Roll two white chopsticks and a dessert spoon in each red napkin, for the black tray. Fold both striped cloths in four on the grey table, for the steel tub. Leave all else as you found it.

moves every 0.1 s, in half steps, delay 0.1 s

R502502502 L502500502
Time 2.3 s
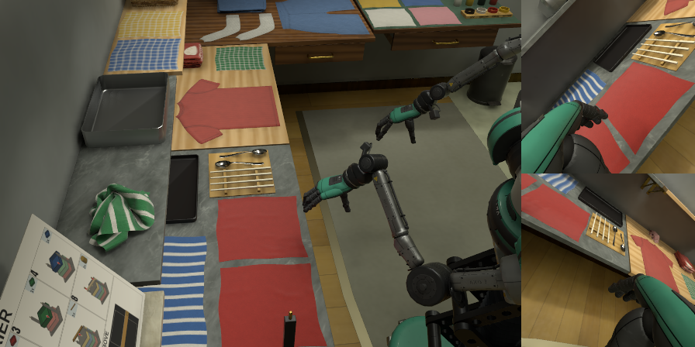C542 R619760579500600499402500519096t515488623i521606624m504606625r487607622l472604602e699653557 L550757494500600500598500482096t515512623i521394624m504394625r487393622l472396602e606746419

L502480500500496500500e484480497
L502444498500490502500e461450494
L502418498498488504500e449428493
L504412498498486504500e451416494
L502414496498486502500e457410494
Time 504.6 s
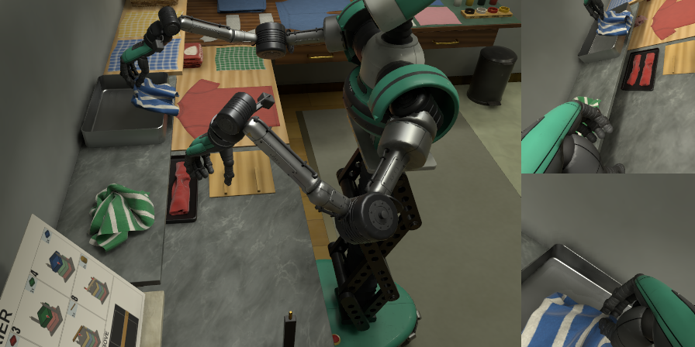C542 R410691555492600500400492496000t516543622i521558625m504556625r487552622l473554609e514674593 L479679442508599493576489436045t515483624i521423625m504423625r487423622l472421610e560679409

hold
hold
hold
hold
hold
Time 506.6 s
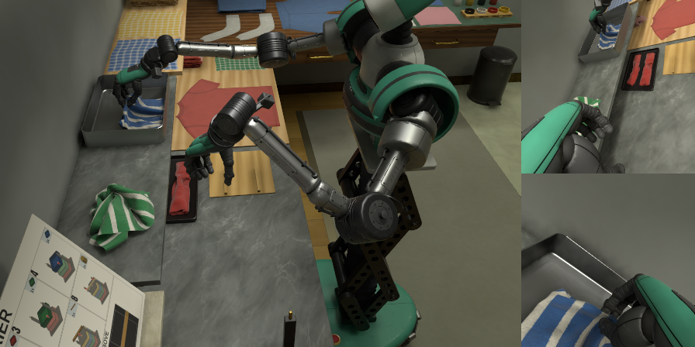C542 R400709554479598498403479492000t516543622i521558625m504556625r487552622l473554609e515681591 L479679442508599493576489436045t515483624i521423625m504423625r487423622l472421610e560679409

R490512501499498508500
R492512501499498508500
R492512501499498508500
R494512499499498508500
R498510500499498506500
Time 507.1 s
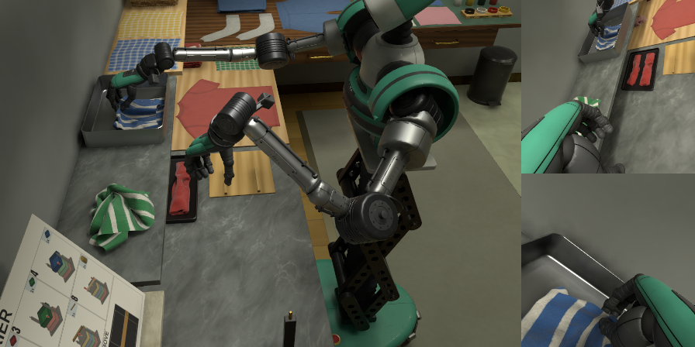C542 R394712554472596497404472490000t516543622i521558625m504556625r487552622l473554609e514680587 L479679442508599493576489436045t515483624i521423625m504423625r487423622l472421610e560679409

R506506501500500504500
hold
hold
hold
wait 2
R518498502
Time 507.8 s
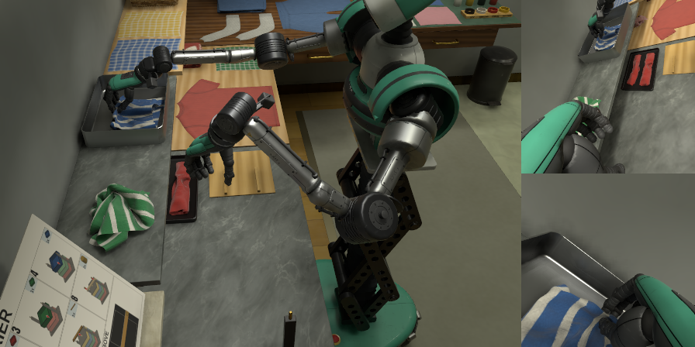C542 R392713554470595497405470490000t516543622i521558625m504556625r487552622l473554609e514679585 L479679442508599493576489436045t515483624i521423625m504423625r487423622l472421610e560679409

hold
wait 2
R516500503
R516504503498500502500
R514508501
R514512503500500504500
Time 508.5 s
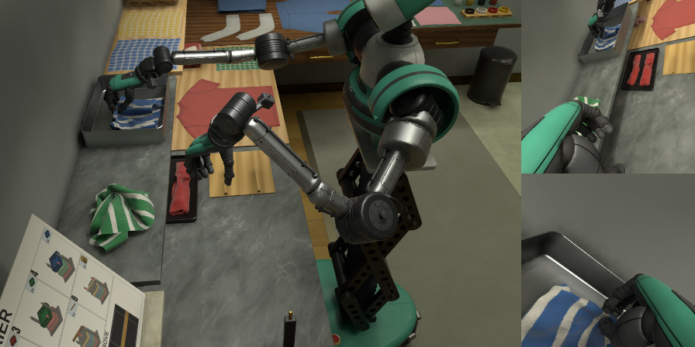C542 R392714554470595497405470490000t516543622i521558625m504556625r487552622l473554609e514679585 L479679442508599493576489436045t515483624i521423625m504423625r487423622l472421610e560679409

R516508501
hold
hold
hold
R516498503
R514496503t500505498i500494497m500499499r500502500l500502500
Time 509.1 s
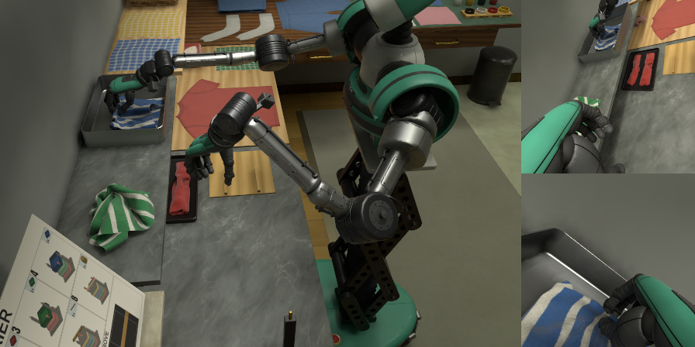C542 R391715554468595497406468490000t516543622i521558625m504556625r487552622l473554609e514680585 L479679442508599493576489436045t515483624i521423625m504423625r487423622l472421610e560679409

R514496503498500502500t500493501i500502499m500505500r500508500l500506500
R516494503t499491503i500502500m500504501l501506500
R516494503t499484503i500509501m500510501r500508499l499511500
R514494501500500502500t499482502i500513501m500512501r500509499l498514500
R516496501t500483500r500509500l499512500
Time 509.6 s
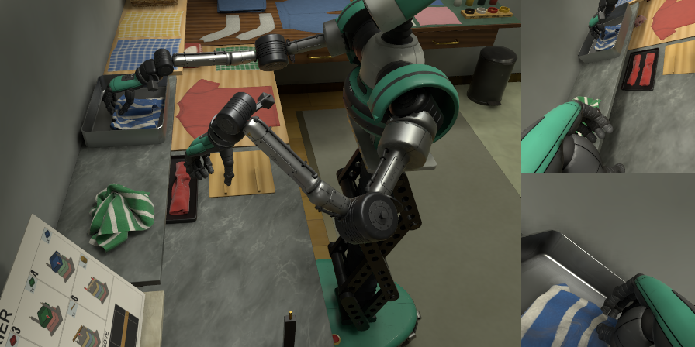C542 R391714554467594497406467490015t515533624i521563625m504563625r488561621l473563609e514680585 L479679442508599493576489436045t515483624i521423625m504423625r487423622l472421610e560679409

Rt500486500r500510500l500508500
Rt500489500
Rt500491500
hold
hold
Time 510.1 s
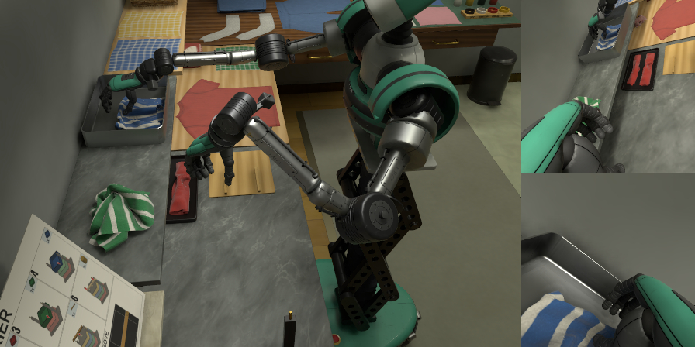C542 R391714554467594497406467490036t515520623i521571625m504571626r487572621l472574610e514680585 L479679441508599493576489436045t515483624i521423625m504423625r487423622l472421610e560679409

Rt500495501
Rt500496502
R518496504t500497502
R520488504
R520482504500500498500t501499501
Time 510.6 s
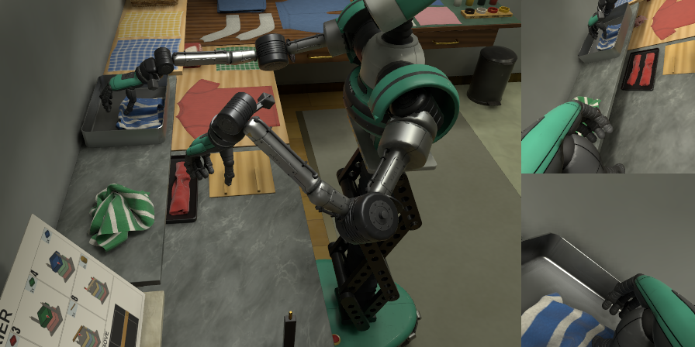C542 R392713554467594497406467490039t515517625i521571625m504571626r487572621l472574610e514680586 L479679441508599493576489436045t515483624i521423625m504423625r487423622l472421610e560679409

R520476502t501502500
R520474504500500498500t500505500
R518478504500500498500t500505499
R516476503
R518476504500500496500
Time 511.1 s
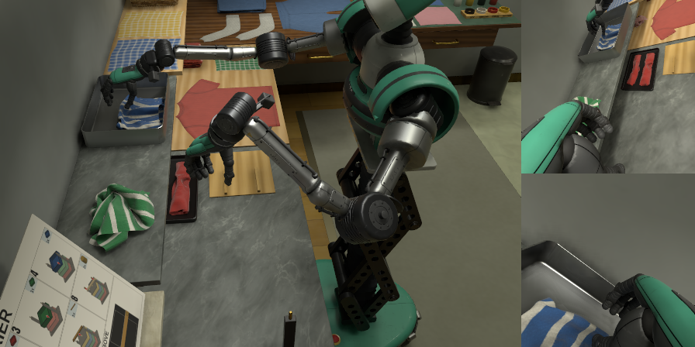C542 R393707554469595497406469490035t515521625i521571625m504571626r487572621l472574610e514680588 L479679442508599493576489436045t515483624i521423625m504423625r487423622l472421610e560679409

R525470514499500494500
R532464521499500492500
R535462527501500492500
R533460527501500490500
R533462527499500490500e490464501
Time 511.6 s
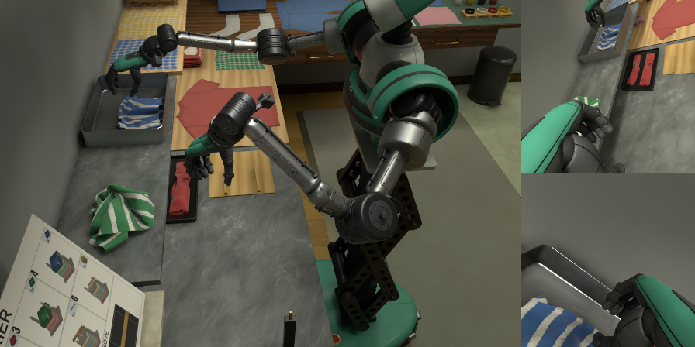C542 R399698560476597498404476490034t515522624i521571625m504571626r487572621l472574610e515678594 L479679442508599493576489436045t515483624i521423625m504423625r487423622l472421610e560679409

R533462527499500490500
R533462527501500492500
R530464523501498492500
R522478516
R513492507500500496500
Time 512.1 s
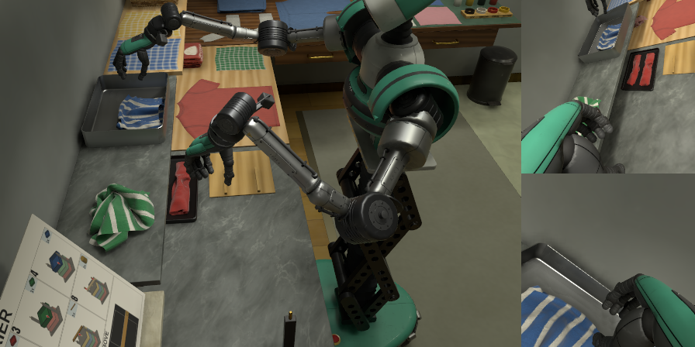C542 R405689565482598498402482489034t515522624i521571625m504571626r487572621l472574610e515675600 L479679442508599493576489436045t515483624i521423625m504423625r487423622l472421610e560679409

hold
hold
hold
hold
R506502499
R504502500
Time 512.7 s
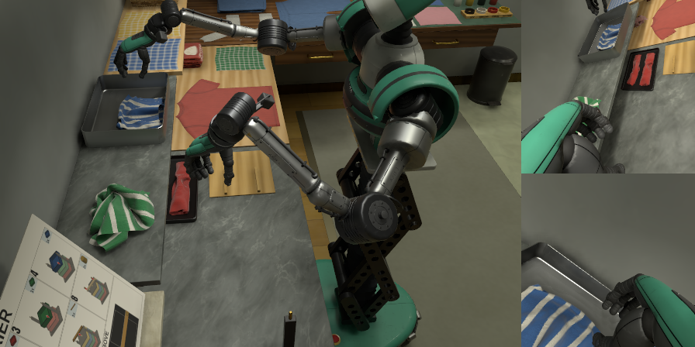C542 R406689566484599498402484489034t515522624i521571625m504571626r487572621l472574610e515674600 L479679441508599493576489436045t515483624i521423625m504423625r487423622l472421610e560679409

hold
hold
hold
R512510501500500496500t500502500i500499500m500499500r500498500l500498500
R518522500501502492500t500507499i500496499m500498499r500496500l500496500
R520528498501502488500t500504500i500496500m500496500
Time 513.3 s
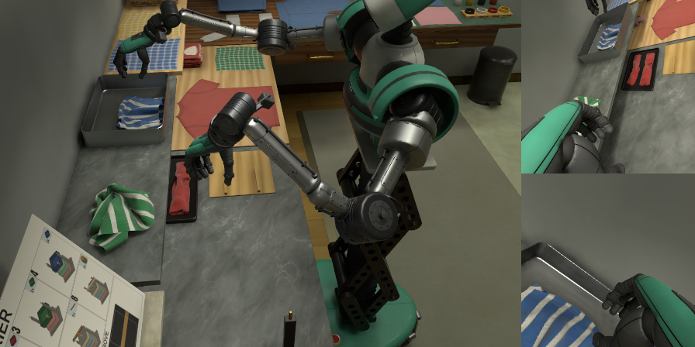C542 R406690566485599499402485489034t515523624i521571625m504571626r487572621l472574610e515674599 L479679442508599493576489436045t515483624i521423625m504423625r487423622l472421610e560679409

R518526498501500488500t500504499m500498499r500496500l500496500
R518524500501500488500t499500500m500499500r500499500
R518526500501502488500t499503500i500495500m500495500r500496500l500496500
R520526500501502488500i500496500m500496501
R520526500499500488500i500495500m500495500r500496500l500496500
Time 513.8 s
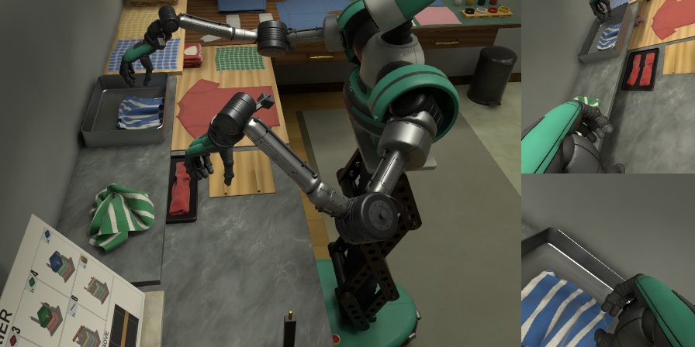C542 R409697565496600500401496490024t515528624i521567625m504567625r487567621l472568610e515675598 L479679441508599493576489436045t515483624i521423625m504423625r487423622l472421610e560679409

R520528500499500488500t500503500m500497500r500497500
R518526500501500490500t501503499i500497499m500499499
R514524501501500494500t500500501i500499500m500498500
R510522501t500501500i500498500m500499500
R510522501t501507498i500496499m500497499
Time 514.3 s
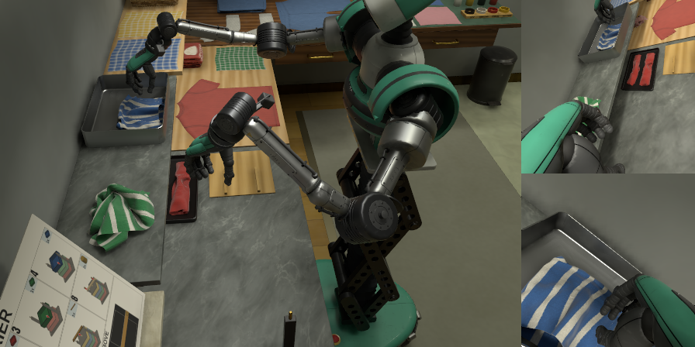C542 R412704565506600501401506490015t515531624i521561625m504562625r488562621l472564610e515676596 L479679442508599493576489436045t515483624i521423625m504423625r487423622l472421610e560679409

R510522501t500502500i500499500m500499500
R510524501t500499500i500502500m499500500
R508522501m500501501
R508522501
R508522501
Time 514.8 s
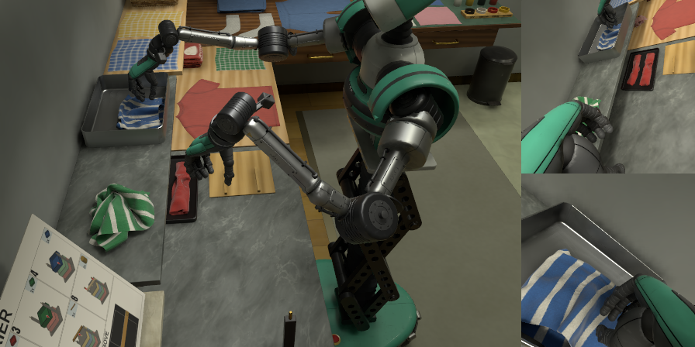C542 R413709565505600501401505490013t515533624i521561625m504561625r488562621l472564610e516679597 L479679442508599493576489436045t515483624i521423625m504423625r487423622l472421610e560679409

R508514501
hold
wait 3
R508502501
R508506501
R508508501
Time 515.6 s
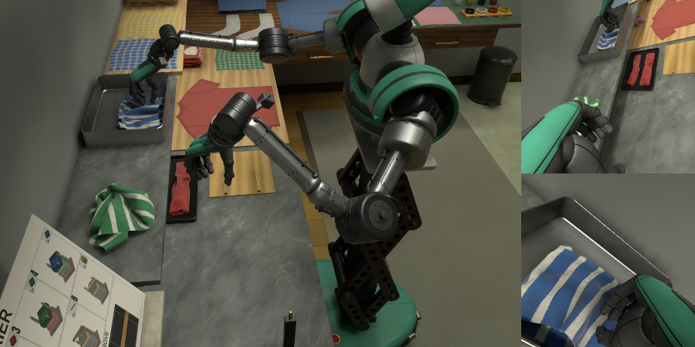C542 R413712565505600501401506490015t515532624i521562625m504561626r488562621l472564610e516680597 L479679442508599493576489436045t515483624i521423625m504423625r487423622l472421610e560679409

R508510501
R508510501
R508510501
R508510501
R508510499
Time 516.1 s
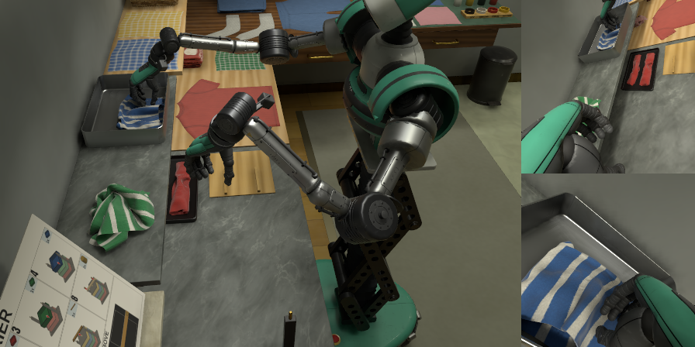C542 R413715565505600501401505490015t515532624i521562625m504561626r488562621l472564610e516681597 L479679442508599493576489436045t515483624i521423625m504423625r487423622l472421610e560679409

R508510499
R508500501t500502500i500499500m500499500r500496500l500495500 L506502501
Rt501506498i500497499m500498499r500494500l500494500
Rt501508498i500496499 L504502500500500500500
Rt501507498m500498499
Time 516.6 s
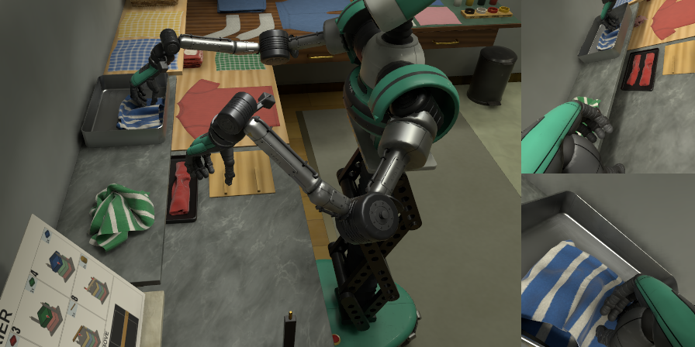C542 R413715565505600501401505490009t516535623i521560625m504560625r487558621l472559610e516682597 L479679442508599493576489436045t515483624i521423625m504423625r487423622l472421610e560679409

Rt500504499
Rm500499500
Rt499492502i500504501m500503501r500506500l500505500
Rt499492503l500506500
R508502501
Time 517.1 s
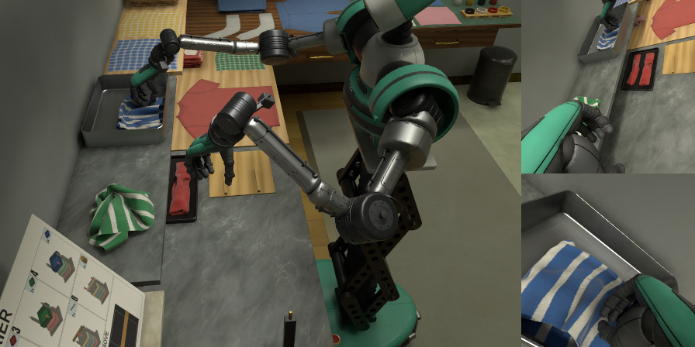C542 R413715565505600501401506490007t516537623i521559624m504559625r488559621l472561610e516682597 L479679442508599493576489436045t515483624i521423625m504423625r487423622l472421610e560679409

hold
R508504501
hold
Ri501501501
Rm499501501
Rt500499500
Ri500502501
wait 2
R506506503
R505504508
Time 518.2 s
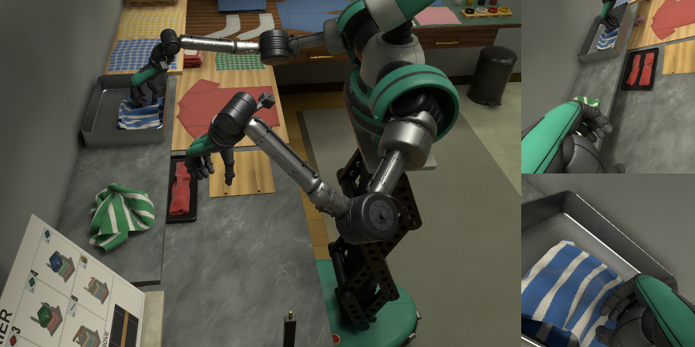C542 R413715565505600501401505490014t515532624i521560626m503561625r488562621l472564610e517682597 L479679442508599493576489436045t515483624i521423625m504423625r487423622l472421610e560679409

R503504512i500503500m501501500
R501504514
R501504514m501502500 L502502502
R503504514
R505504514
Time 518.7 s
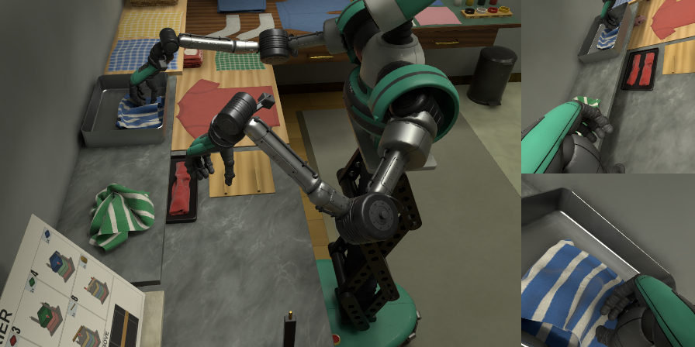C542 R412716567505600501401505490014t515532624i521561625m504561625r487562621l472564610e516681597 L479679442508599493576489436045t515483624i521423625m504423625r487423622l472421610e560679409

R505504514m499501501
R503504514
R503504514m499500501
hold
hold
